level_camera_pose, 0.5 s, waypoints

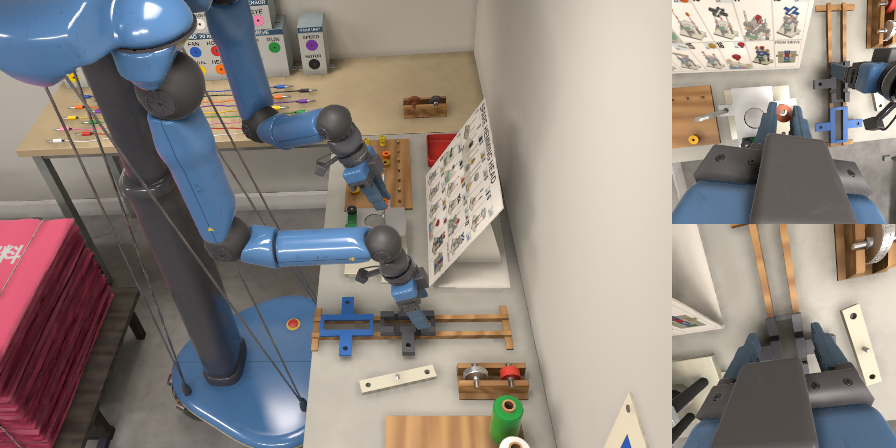R 87 1099 850, 34 94 -2, -5 0 -100, 74. L 16 947 1049, 40 91 -13, -31 0 -95, 21. Base. Camera 1175, -6 69 72, 100 9 0
R522775463534594498495500400074 L504737512540591487469500405021 B500500500

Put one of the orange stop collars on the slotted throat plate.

L504749512540591487470500405012
